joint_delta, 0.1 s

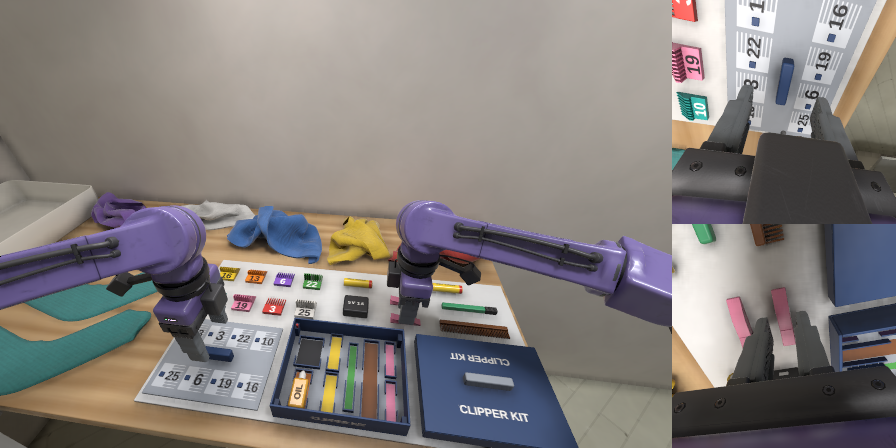R joints 108 45 76 103 -45 -104 11, 494 -168 39, -1 0 -100, -98 21 0, 25. L joints 124 53 67 116 -38 -103 -10, 438 188 81, 0 0 -100, -98 19 0, 60. Torso joints 550. Base. Camera 138 -6 521, 80 -5 -59, -6 -100 0

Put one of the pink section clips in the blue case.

R484501493504474522492500 B500500500
